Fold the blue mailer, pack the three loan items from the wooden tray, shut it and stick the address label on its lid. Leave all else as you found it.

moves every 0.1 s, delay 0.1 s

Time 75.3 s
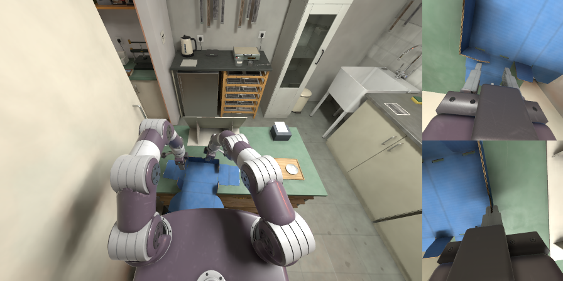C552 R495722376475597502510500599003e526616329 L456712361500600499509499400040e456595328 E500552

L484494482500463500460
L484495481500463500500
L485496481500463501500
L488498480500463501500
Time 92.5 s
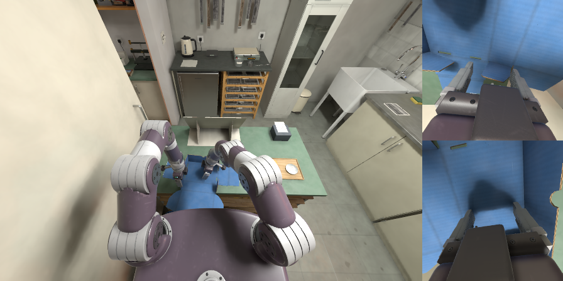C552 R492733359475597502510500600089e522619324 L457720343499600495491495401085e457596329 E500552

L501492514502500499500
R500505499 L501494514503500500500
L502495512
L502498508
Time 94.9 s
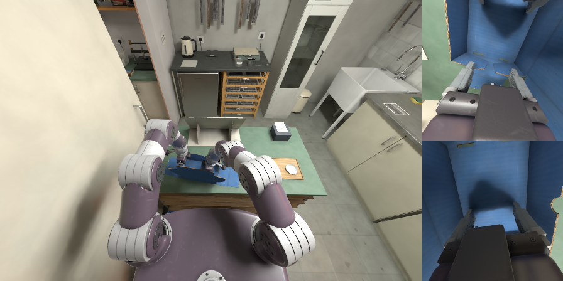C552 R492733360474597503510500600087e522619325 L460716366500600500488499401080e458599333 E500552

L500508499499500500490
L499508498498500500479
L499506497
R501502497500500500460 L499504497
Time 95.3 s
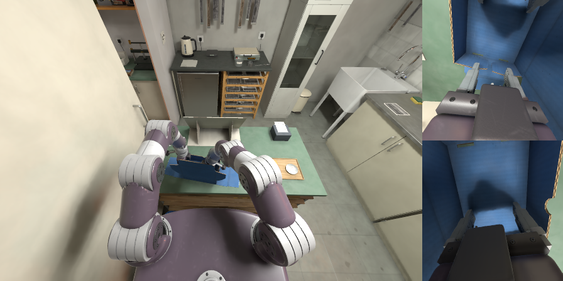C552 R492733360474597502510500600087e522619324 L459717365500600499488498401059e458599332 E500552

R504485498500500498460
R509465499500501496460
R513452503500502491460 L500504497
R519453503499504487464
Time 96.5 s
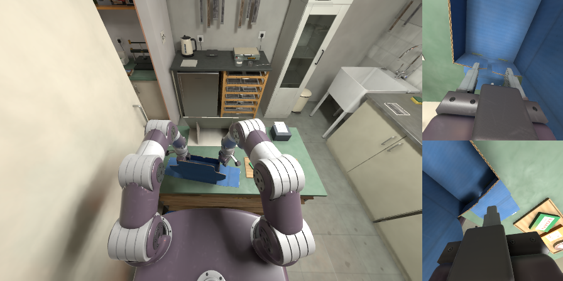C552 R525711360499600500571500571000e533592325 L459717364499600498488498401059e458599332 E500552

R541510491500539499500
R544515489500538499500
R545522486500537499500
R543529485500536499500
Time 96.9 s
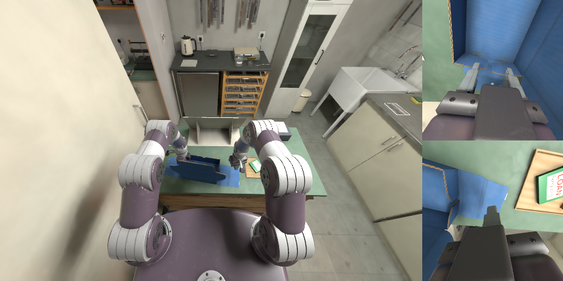C552 R543716356500600500598500521000e543594326 L459717364499600498488498401059e458599332 E500552

R533538487500527498500
R522543491501517498500
R510534495501508499500 L499504497500500499500
R503520498
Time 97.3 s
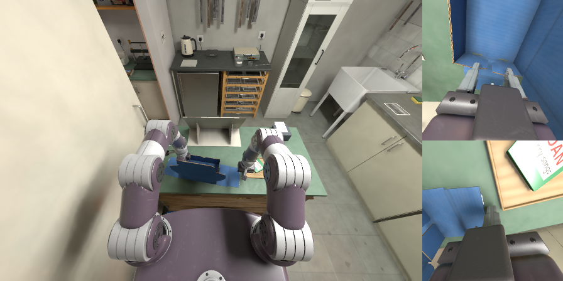C552 R555732351502600499599498487000e552606328 L459717364499600498488498401059e458599331 E500552

R500507500
hold
hold
R494501497500501500500 L500505497
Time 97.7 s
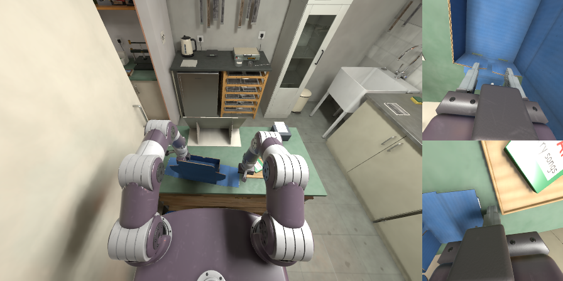C552 R555734352502600500599498486000e553611329 L459717365500600498488498401059e458599332 E500552

R490500496500503500500
R488500496
R490500499
R491500500 L499505497
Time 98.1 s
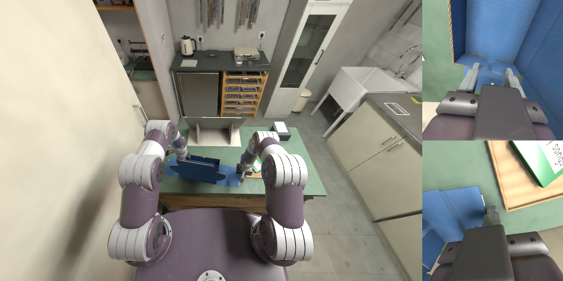C552 R552734351502600500599498483000e551610329 L459717365500600498488498401058e457599332 E500552

R492500500
hold
R496499501
R496494501500500503500
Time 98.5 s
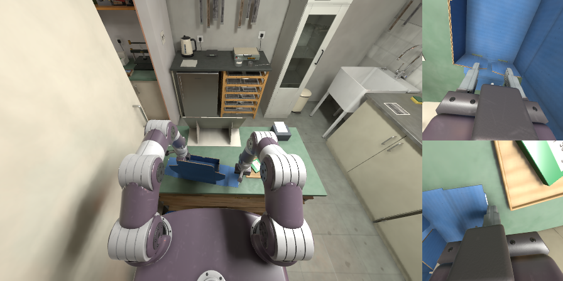C552 R550734351502600500598498483000e549610329 L459717365500600498488498401058e457599332 E500552

R496488502499500506500
R495482502500500507500
R494478502501500507500
R493476501501499507500
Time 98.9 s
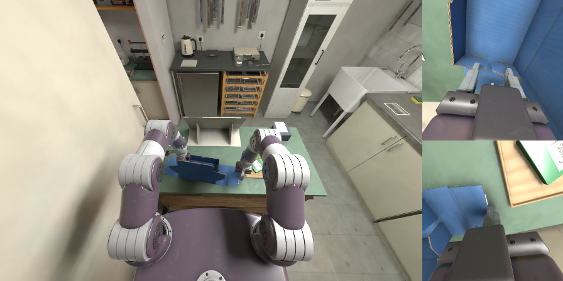C552 R549729352495600499598505482000e551607329 L459717365500600498488498401058e457599332 E500552

R491475501501499507500
R489475502501500507500
R487476502501500507500
R487479502501500506500
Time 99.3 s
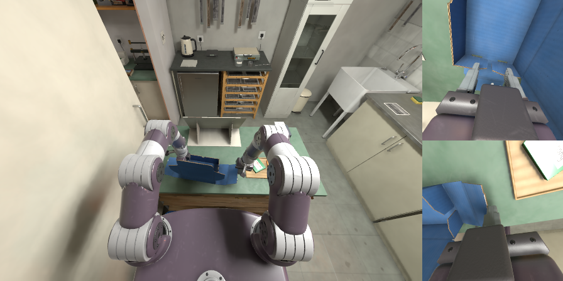C552 R546719352485599501597515483000e553598325 L459717365500600498488498401058e457599332 E500552

R491486501501500505500
R509502497500500501500
R527518494500500497500
R529532495499500493500
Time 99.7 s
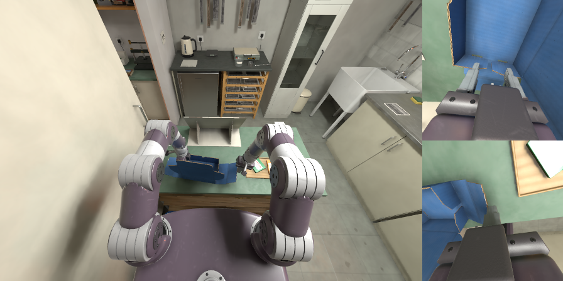C552 R547717352481598501597518483000e554595323 L459717365500600498488498401058e458599332 E500552

R519539497498500490500 L500506497
R507537499498500490500
R498530500499500491500
R491517503498500495500
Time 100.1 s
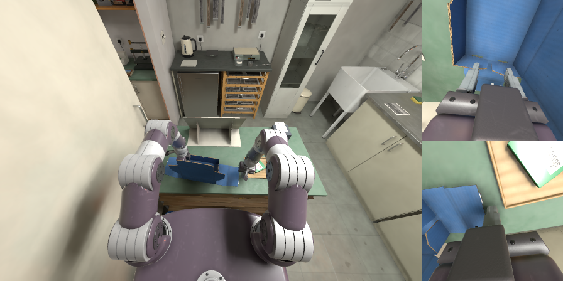C552 R553731351493600498598507483000e556607328 L459717365500600498488498401058e457599332 E500552

R488505505497500499500
R491495503499500506500
R495489501502500513500
R497484500503500517500
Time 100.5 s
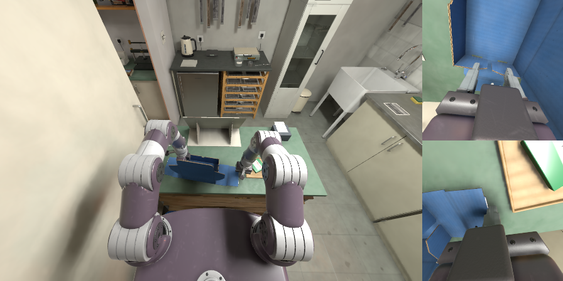C552 R549733352490599496598509483000e553611330 L459717365500600498488498401058e458599332 E500552

R496482501504500519500
R494481501504499520500
R492480501504499519500
R490479501504500519500
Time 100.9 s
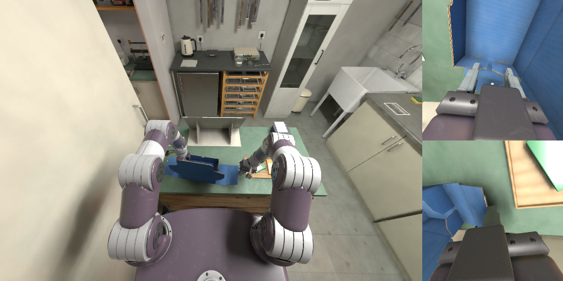C552 R547726353464593501592536484000e562608325 L459717365500600498488498401058e457599332 E500552

R488479501503500519500
R486479502503500516500
R484481502502500512514
R482483502502500507500
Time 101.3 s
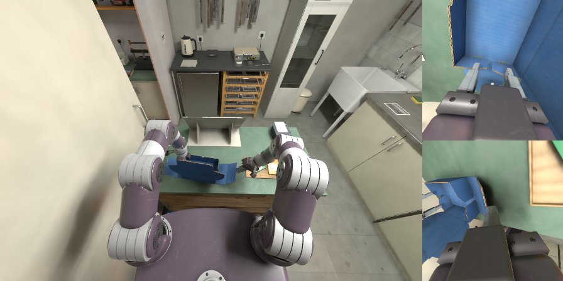C552 R543717354442582505580558486000e567608322 L459717365499600498488498401058e457599332 E500552

R481485502501500503540
R479487503500500500500
R479489503499500499522
R480492503499499498500
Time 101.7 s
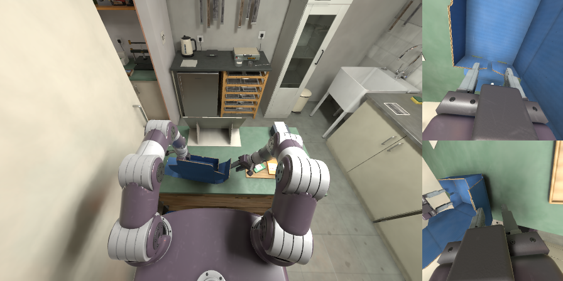C552 R535711355440579506578561486054e564604321 L459717365500600498488498401058e457599332 E500552

R482495503499499497500
R486497502
R490498501500500498500
R494498500
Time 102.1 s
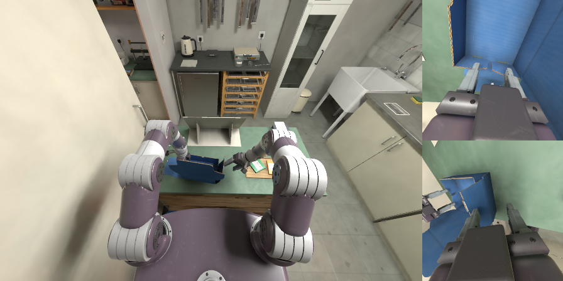C552 R529709356442581505580558486062e559600322 L459717365500600498488498401058e457599332 E500552

hold
hold
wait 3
R498500499
hold
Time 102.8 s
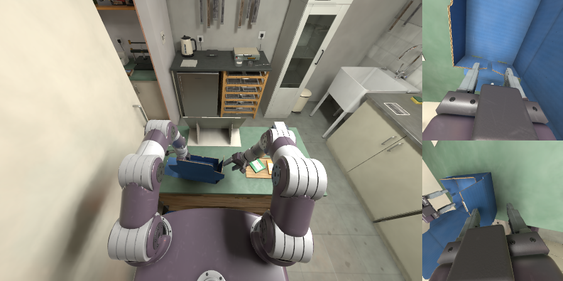C552 R528709356443582505581557486062e558600322 L459717365500600498488498401058e457599332 E500552

hold
hold
R487499502500500500506 L499505497
R475500504
R473504504
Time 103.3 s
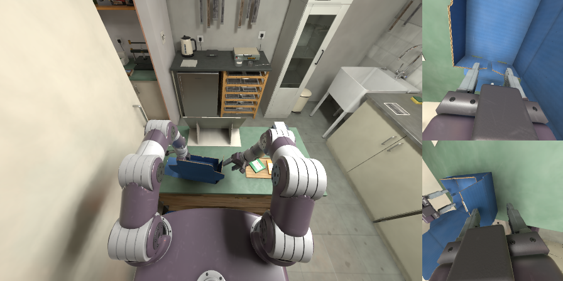C552 R526709357443582505581557486063e556600322 L459717365500600498488498401058e457599332 E500552

R477508503
R481512503500500501500
R484514502500500502500
R485515502
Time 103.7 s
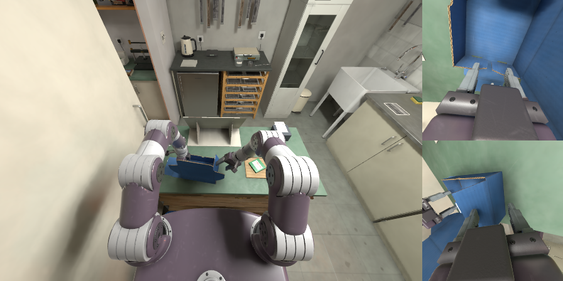C552 R517712358443582505581558486068e550603323 L459717365500600498488498401058e458599332 E500552

R485515502500500497490
R484512502498500490500
R485509501497500484491
R489509500497500481500
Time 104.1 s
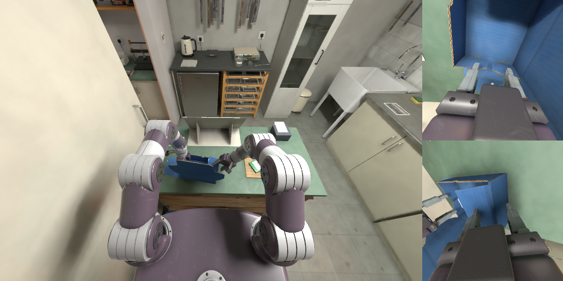C552 R510718359446584504583554485058e544608325 L459717365500600498488498401058e457599332 E500552

R494512499496500480497
R498514499496500481500
R501516499496500481500
R502517499497500481500
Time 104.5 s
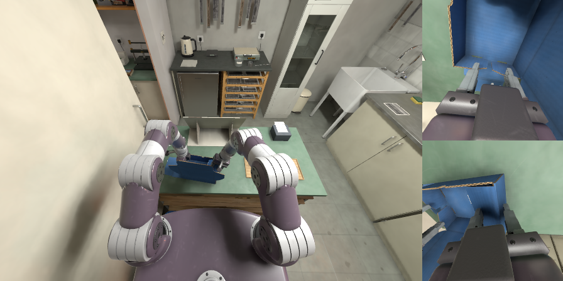C552 R508722360470595499594529483047e533606328 L459717365500600498488498401058e458599332 E500552

R503517499498500482495
R505515498499500488500
R507513498499500494482
R507509498500500498500
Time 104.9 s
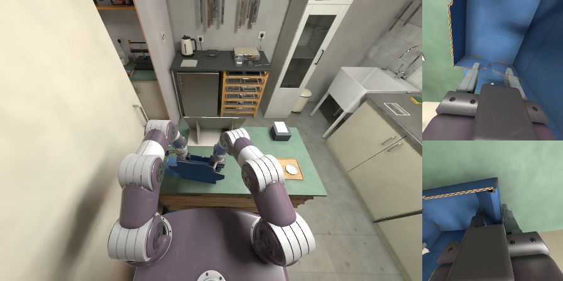C552 R509729360492600496598507483042e525610330 L459717365500600498488498401058e458599332 E500552

R506507498500500501490
R507507498500500502490
R507507498500500502490
R506507498500501501490
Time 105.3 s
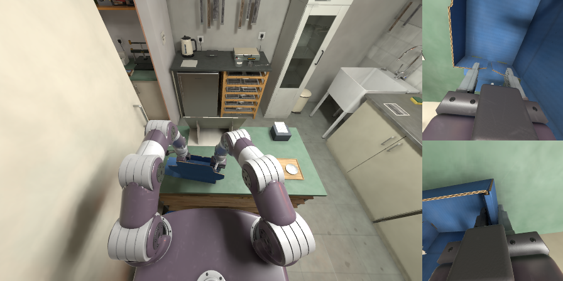C552 R510730360490599497598510483025e527611331 L460717365500600498488498401059e458599333 E500552

R506507497499501498490
R507507497498500491500
R508508497497500483500
R509509497496500479500
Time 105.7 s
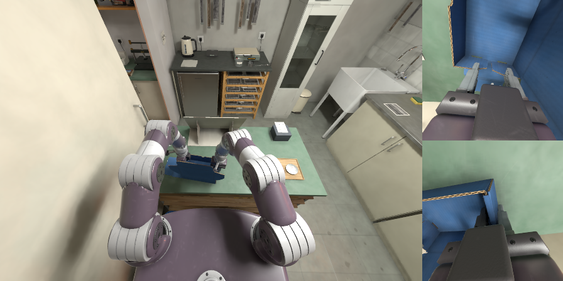C552 R511730360491599496598509483024e527611331 L460717365500600498488498401058e458599332 E500552

R509511497496501478490
R509511496497501482490
R509510496497500487490 L501505498500500500500
R508510496497500491490
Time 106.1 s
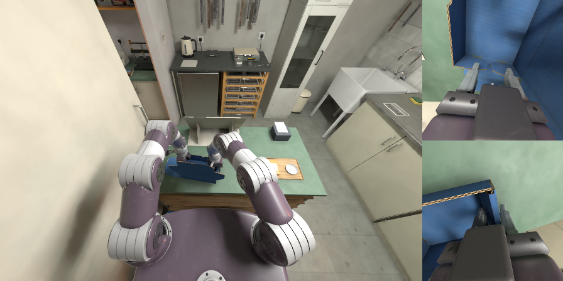C552 R512730361512599494598487483033e520614331 L460717366500600498488498401059e458599333 E500552

R508510496497501493490
R508510496497501493490
hold
hold
hold
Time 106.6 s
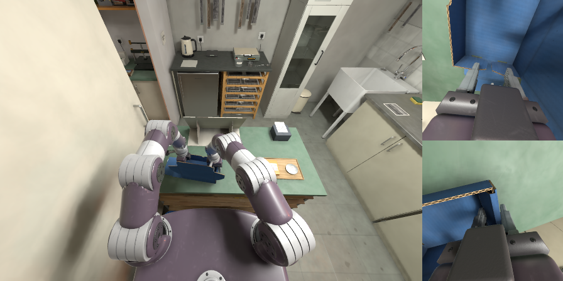C552 R512730361514599494597485483034e519615330 L460717366500600499488499401059e458599333 E500552

R504509496498501502510
R501508496500501509490
R498500499502500515500
R500498498502500516467
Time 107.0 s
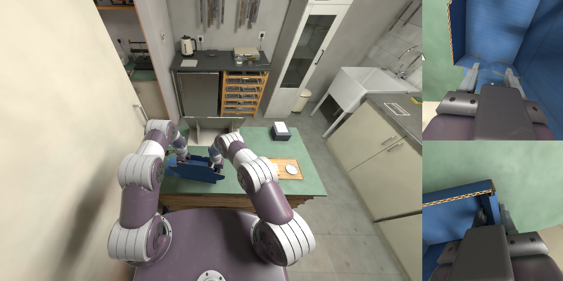C552 R511732359504600494598495483029e521614330 L459717365500600498488498401059e458599331 E500552

R501499499502500512500
R502499500501500506500
R502499500
hold
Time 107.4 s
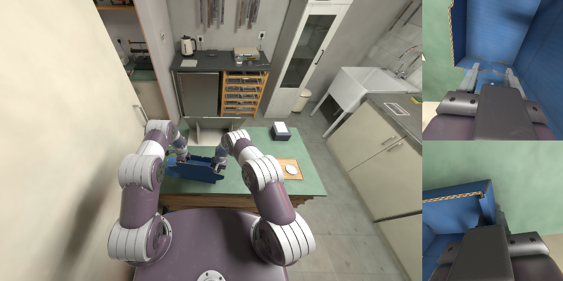C552 R511732359491599496598509483016e527612331 L460717365500600498488498401059e458599332 E500552

R502500499499500494500
R503501499498500487500
R504502499497500482500
R504503499497500481500
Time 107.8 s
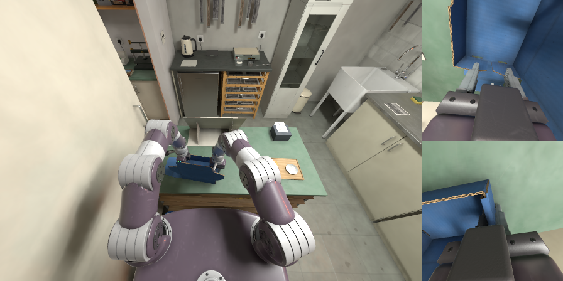C552 R512732359501600494599498483015e523612331 L459717365499600498488498401059e458599332 E500552

R504503499498500484500
R502503500499500488500
R502502499
hold
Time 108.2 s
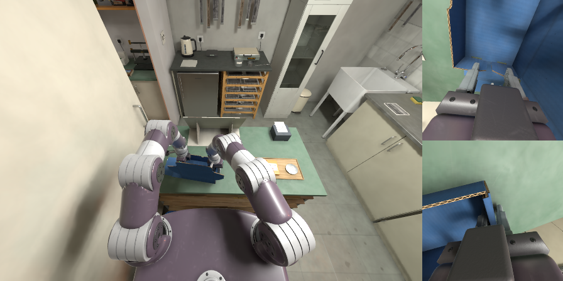C552 R513732359516598492597483483020e519616330 L459717365499600498488498401059e458599332 E500552

hold
R501502499500500495520
hold
L499504498
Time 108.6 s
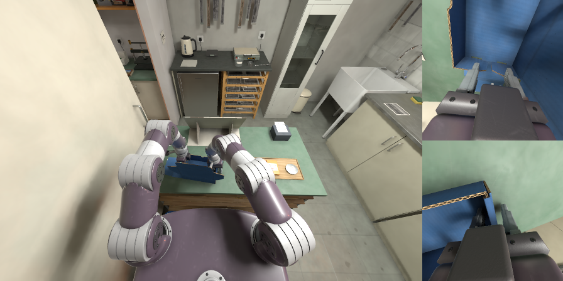C552 R513732359517598491597481484040e518617330 L459717365499600498488498401058e458599332 E500552

hold
R500497500501500500500
R496482500501500505500
R493465500502500510503
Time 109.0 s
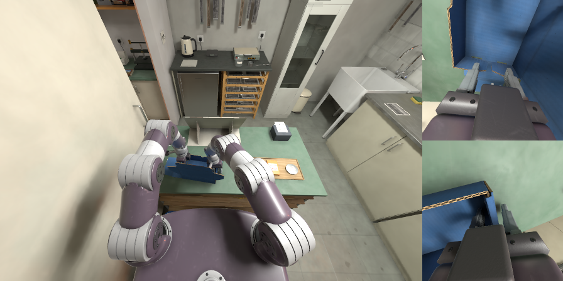C552 R513731359518598492597481484040e518617329 L459717364500600498488498401058e458599331 E500552

R495454500502500513503
R499456500502500513500
R501471500501500509500
hold
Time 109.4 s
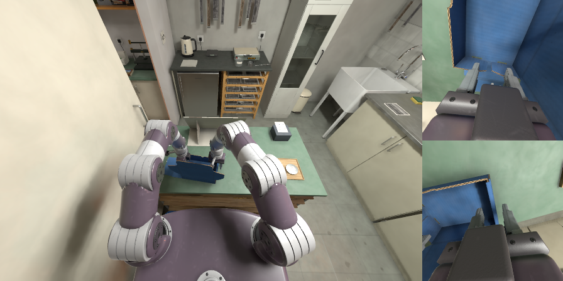C552 R511714359501600495599498483043e522599329 L459717365500600499488499401058e458599332 E500552

R500498499
R500499499500500500460
R500499499500500500460
R500499499500500500468
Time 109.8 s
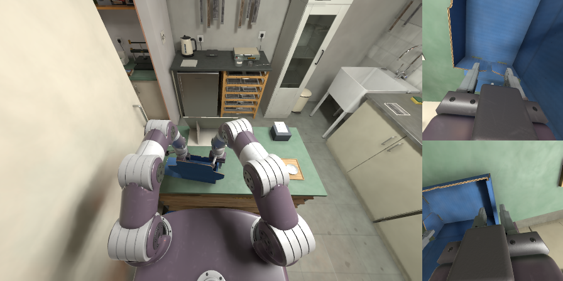C552 R511713359499600495599500483017e524596328 L459717364500600499488499401058e458599331 E500552

hold
R500500500
R497504500
R494508500
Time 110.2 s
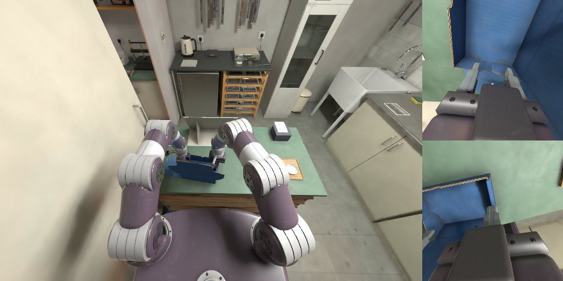C552 R511714359500600495599500483000e524596328 L459717364500600499488499401058e458599332 E500552

R495512500
R498512500
R500508499
hold
